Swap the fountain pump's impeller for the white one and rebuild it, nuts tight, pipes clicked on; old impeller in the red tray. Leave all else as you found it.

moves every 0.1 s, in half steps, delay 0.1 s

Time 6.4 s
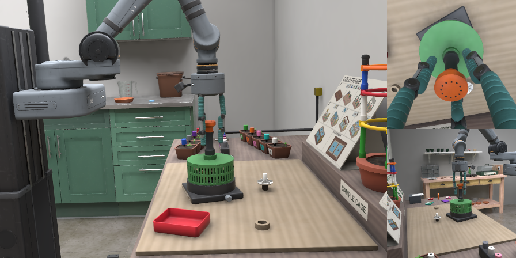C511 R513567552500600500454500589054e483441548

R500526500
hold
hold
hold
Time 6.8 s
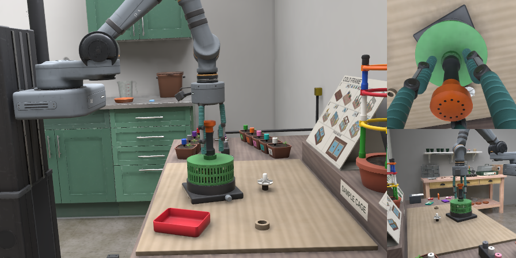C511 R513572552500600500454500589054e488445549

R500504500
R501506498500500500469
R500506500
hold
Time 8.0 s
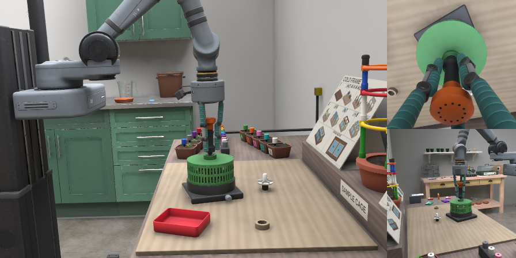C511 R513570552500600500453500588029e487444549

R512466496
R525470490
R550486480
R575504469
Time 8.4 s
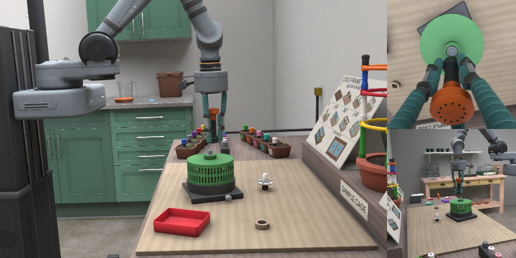C511 R517563550500600500453500588029e483441547

R587526463
R590544462
R582560466499500496500
R575570469
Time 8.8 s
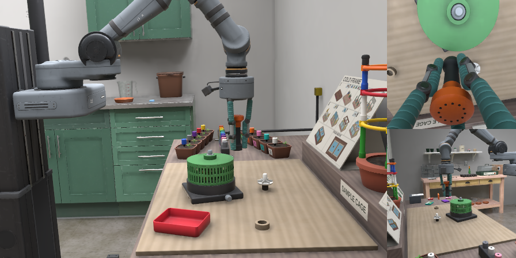C511 R536570542499600500454499589029e494451543

R564582474
R554592479
R542598483
R529598489
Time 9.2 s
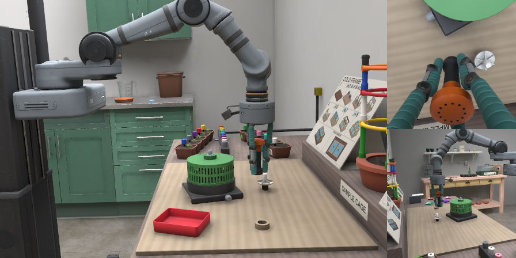C511 R549588537499600500454499589029e506471540

R517584495
R507564498
R504534499
hold
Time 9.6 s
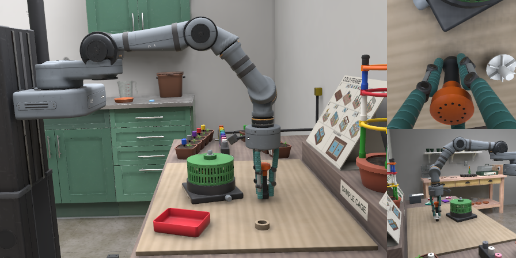C511 R552604536500600500454500589029e510488539

hold
hold
R498504499500500500524
hold
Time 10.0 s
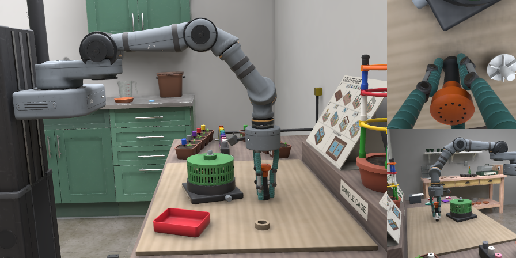C511 R552604536501600500454500589029e510489540

hold
hold
R499498502
hold
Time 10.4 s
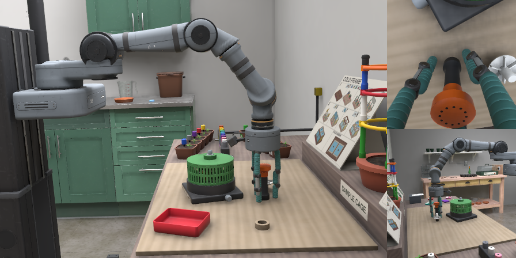C511 R552605536501600500454500589054e510489539

R502486501500508500500
R500462500500522500500
R500438500500532500500
R500422500499534502500
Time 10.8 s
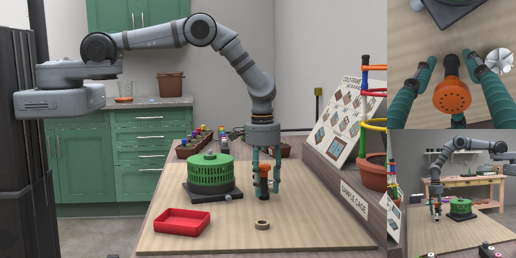C511 R552599536501600500463500593054e510485540

R500414500499534502500
R500412500500536500500
R493422502500534500500
R483438507501534503500
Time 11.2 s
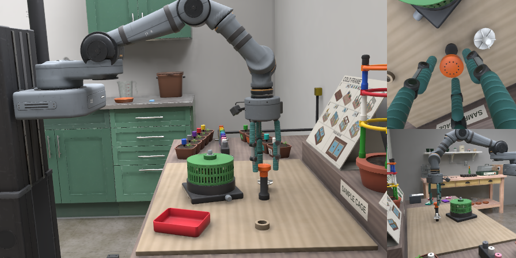C511 R552581536502600500489501599054e506471540

R462452516501534503500
R437460526499534502500
R415468536499534502500
R402474542499534502500
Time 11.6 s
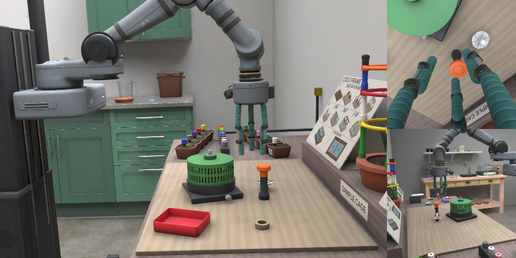C511 R542570540501600500515500599054e500457543

R400484541501534503500
R400492541501534503500
R413498535501534503500
R436504526499534502500
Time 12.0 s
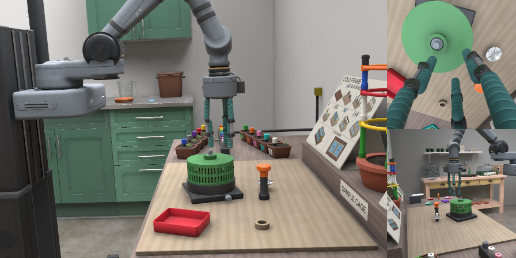C511 R520567549501600500540500592054e489444548

R460506516499526502500
R485504507501512503500
R496502501501504503500
hold
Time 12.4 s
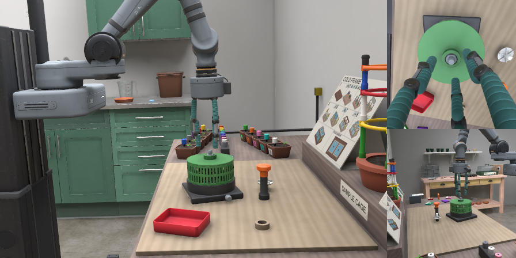C511 R513568552501600500554500584054e486441552

hold
R502520501
R502538501
R502542501500498500500
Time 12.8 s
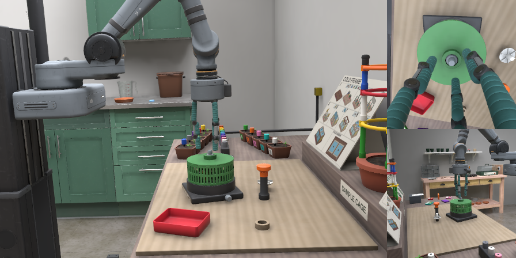C511 R513571552500600500554500584054e488442551

R500536500
R498526499
R500514500
hold
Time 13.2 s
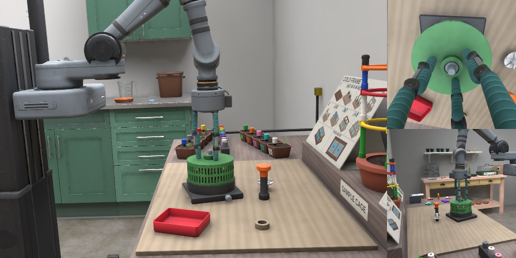C511 R513577552500600500553500585054e493448552

hold
R502500501500500500500
R502496501
R500496500500500500492
